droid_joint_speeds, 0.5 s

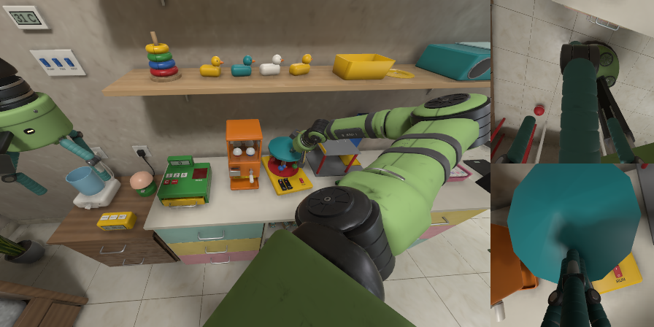R joints 52 112 -86 102 -111 28 -143, 328 -656 200, 46 -33 -82, -47 -88 10, 2. L joints 121 6 -99 67 -60 97 -119, 487 -9 455, 0 0 -100, 0 -100 0, 102. Torso joints 744. Camera 103 -60 696, 47 -54 -70, -75 -66 0

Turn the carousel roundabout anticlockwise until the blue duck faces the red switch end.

[0.02, 0.01, -0.08, -0.20, 0.42, -0.10, -0.48, 1.00, 0.00, 0.00, 0.00, -0.01, 0.00, 0.00, 0.00, 0.00, -0.002]
